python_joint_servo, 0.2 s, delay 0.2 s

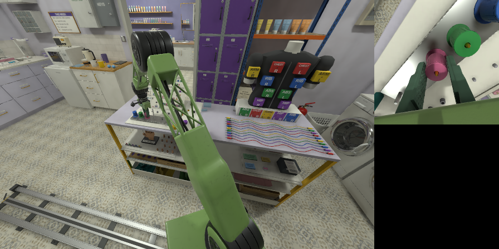R joints -17 44 87 0 48 -102, 911 264 896, 0 0 -100, 87 48 0, 34. Torso joints 564. Base. Head -16 40. Camera 22 172 1495, 74 -21 -64, -27 -96 0
arm.servo_j([-0.301, 0.770, 1.522, -0.003, 0.846, -1.773])
arm.gripper.move(0.034)
torso.move(0.564)
base.move(0.000, 0.000, 0.000)
head.move(-0.273, 0.697)

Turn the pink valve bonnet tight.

arm.servo_j([-0.301, 0.770, 1.523, -0.004, 0.846, -1.760])
arm.gripper.move(0.025)
head.move(-0.274, 0.697)
